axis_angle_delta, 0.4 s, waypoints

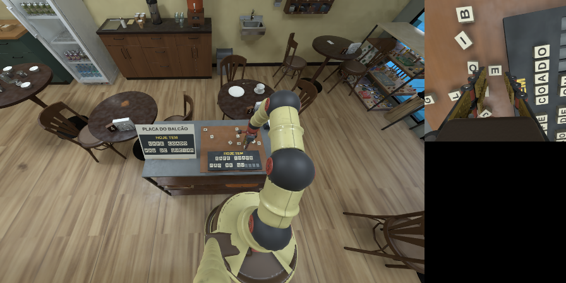R 599 -100 71, 0 0 -100, -99 13 0, 36. Base. Head -2 59. Camera 48 188 1070, 51 -1 -86, -3 -100 0

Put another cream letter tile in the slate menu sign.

position: 0.1 0.2 -2.2; rotation: -1.00 0.06 0.04 0.5
base: 0.0 0.0 0.0
head: -0.1 0.0
